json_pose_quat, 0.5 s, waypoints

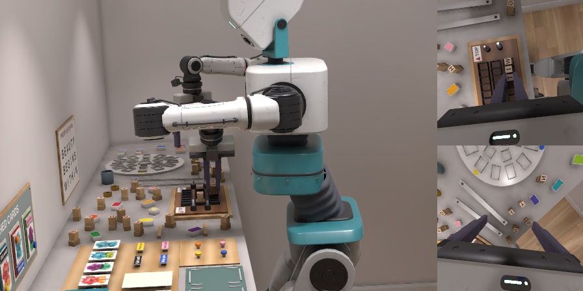R 360 -381 944, 0 0 -100, -74 -67 0, 128. L 265 -77 869, 5 -33 -94, -99 -15 0, 17. Base. Camera 24 1797 1422, 11 -97 -22, -99 -11 -4
{"right": {"position": [0.360, -0.381, 0.944], "rotation": [0.000, 0.914, -0.406, 0.001], "gripper": 0.128}, "left": {"position": [0.265, -0.077, 0.869], "rotation": [0.112, 0.745, -0.644, 0.130], "gripper": 0.017}, "base": [0.000, 0.000, 0.000]}

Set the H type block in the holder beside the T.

{"left": {"position": [0.265, -0.077, 0.871], "rotation": [0.113, 0.745, -0.643, 0.133], "gripper": 0.032}}
